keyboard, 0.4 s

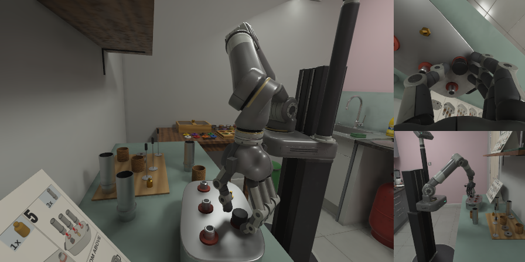R 115 290 383, 0 100 0, 71 0 -71, 45, tips 0 -35 176, 30 32 178, 0 33 178, -30 33 178. Base. Camera 419, 1 24 97, 100 -4 0

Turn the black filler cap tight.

> a1 s1 q44 x1
